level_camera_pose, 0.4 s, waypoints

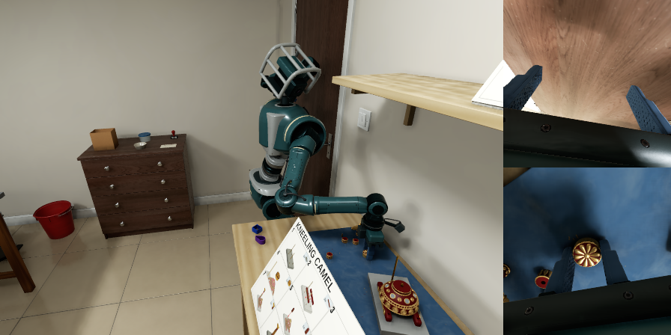R 406 707 781, 1 100 1, -10 1 -99, 33. L 243 325 1813, 77 55 32, 37 3 -93, 110. Base. Camera 733, -1 41 91, 100 3 0
R601677445501600501490501401033 L561581703577555532537503407110 B500500500

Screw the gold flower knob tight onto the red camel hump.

R601672444501600501490501401000
